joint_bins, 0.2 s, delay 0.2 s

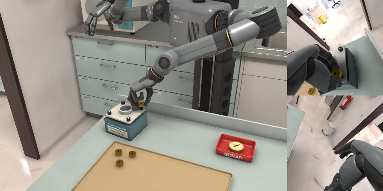R joints 39 71 -5 139 71 -104 58, 477 -225 1187, 1 0 -100, 100 0 1, 96, tips 17 -13 122, 29 106 123, 6 107 125, -18 107 121. L joints 93 83 -105 125 80 -29 21, 541 159 977, -1 0 -100, -70 71 0, 18, tips 17 -31 123, 25 -66 124, 6 -66 123, -14 -42 56. Torso joints 667. Base. Camera 1141 962 1570, -53 -70 -49, -78 62 -3

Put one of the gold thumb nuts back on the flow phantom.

128 128 129 128 128 128 128 255 128 128 128 128 128 128 128 128 128 128 128 128 89 117 183 100 173 83 38 10 128 128 128 128 128 128 128 128 128 128 128 128 127 128 128 128
